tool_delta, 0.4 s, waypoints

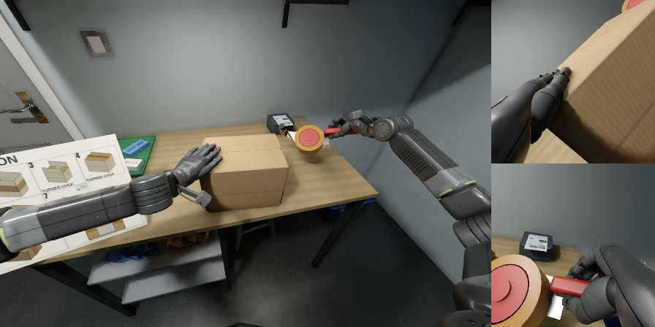R 340 383 623, -38 84 38, 15 -35 93, 13, tips 13 32 123, 21 62 126, 3 58 125, -12 51 120, -28 58 108. L -117 423 412, 14 89 43, -28 45 -85, 28, tips 51 -105 75, 27 -144 97, 4 -154 101, -17 -147 95, -40 -123 85. Base. Head -15 38. Camera 558, 1 66 75, 100 -1 0

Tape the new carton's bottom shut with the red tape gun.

R497498469484497468487t513537482i499473488m501494496r500499499l500500500 L500507510496499500496t500500500i500501499m501505506r499499499l500500500 B500500500 E500500
